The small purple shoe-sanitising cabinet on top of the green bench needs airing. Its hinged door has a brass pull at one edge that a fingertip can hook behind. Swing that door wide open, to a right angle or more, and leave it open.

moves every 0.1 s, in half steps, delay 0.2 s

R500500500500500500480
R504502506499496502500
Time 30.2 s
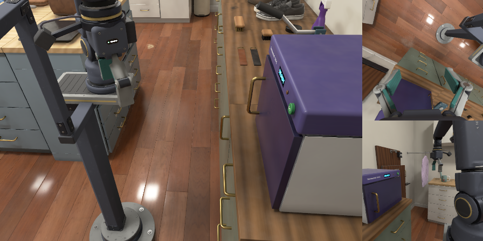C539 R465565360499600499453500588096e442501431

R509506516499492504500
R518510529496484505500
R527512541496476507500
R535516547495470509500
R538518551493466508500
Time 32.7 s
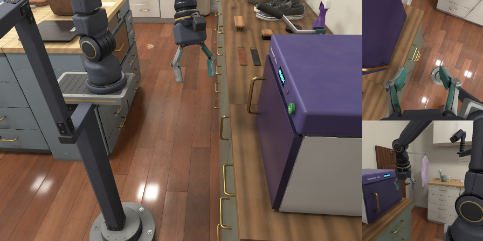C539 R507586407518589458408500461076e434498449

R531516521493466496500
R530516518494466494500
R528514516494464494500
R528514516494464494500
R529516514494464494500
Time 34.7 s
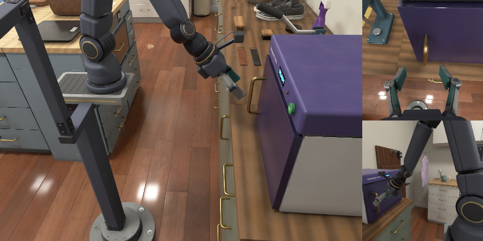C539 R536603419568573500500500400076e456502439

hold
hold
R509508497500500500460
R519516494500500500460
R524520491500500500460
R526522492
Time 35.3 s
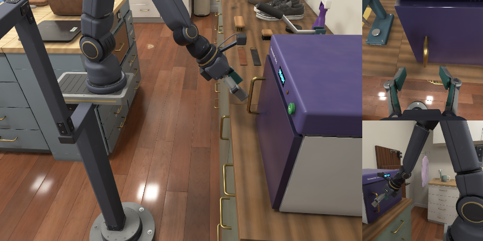C539 R539605418568573500500500400076e460504438

R523522495500500500460
R518518497500500500460
R511510499500500500460
R506506500500500500460
R503504499500500500460
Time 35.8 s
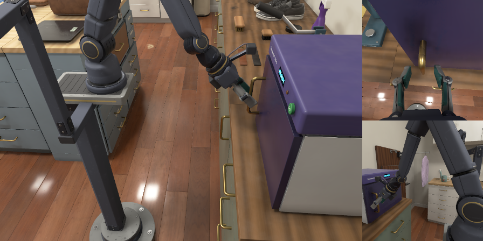C539 R544610417568573500500500400041e467507436

hold
hold
hold
hold
hold
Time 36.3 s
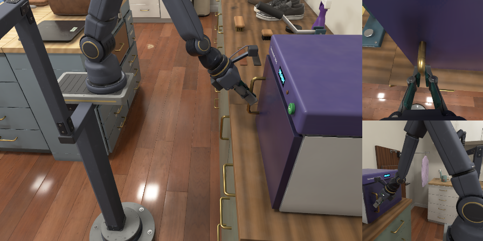C539 R545610417568573500500500400010e468508436

R494500500500498500500
R485500499500496500500
R475500498500492500500
R461500497499486502500
R451500496499482502500
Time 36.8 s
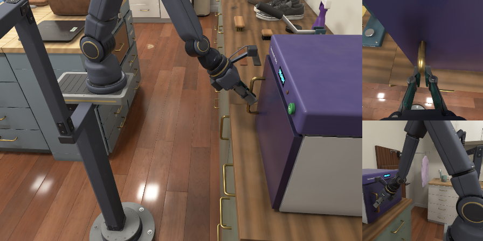C539 R543610417569573503504500400010e467507436

R443500494499480502500
R432500488500478500500
R423500483498476499500
R416500474497474501500
R410500468499474502500
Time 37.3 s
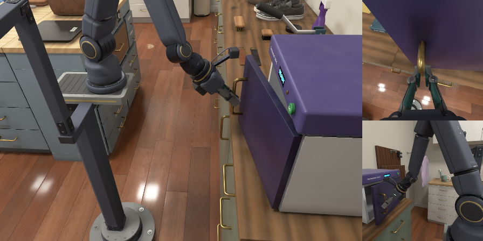C539 R528610415567573516522501402010e460505431

R410500459499476502500
R414500454498480499500
R417500447498484499500
R420500442497486501500
R425500435499488502500
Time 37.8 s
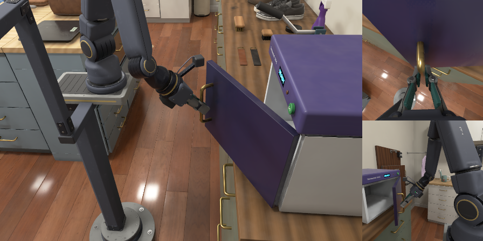C539 R501610403561573531545500410009e455506423

R429500430500492500500
R434500425
R440500421
R446500415
R450500409499506502500e506534449
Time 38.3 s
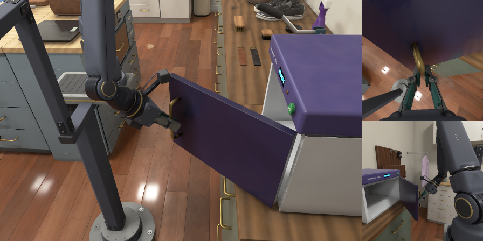C539 R485610385559572535551500414009e454511410

R457500408497510501500e514538452
R462500405497514501500e516542453
R470500399499516502500e517548451
R477500398499520502500e518552453
R486500403497522501500e516550459
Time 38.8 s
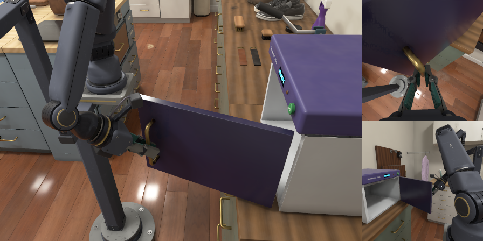C539 R473610358562572530543501410010e457522396

R492500411497522503500e516546465
R498500425499520504500e511538474
R500500443499518502500e509530480
R501500460499514502500e510522489
R501500473499508502500e511516493
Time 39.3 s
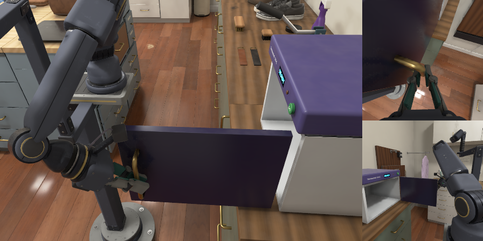C539 R471610337566572519528500404010e460534387

hold
hold
R499500496499502502500
hold
R499500497499502502512
hold
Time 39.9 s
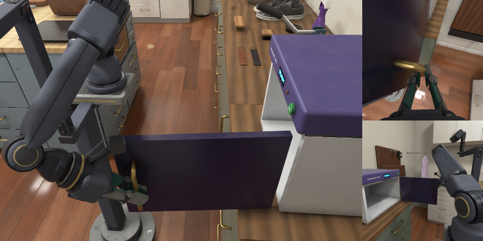C539 R472610334567573517524500403009e461536386

hold
hold
hold
hold
hold
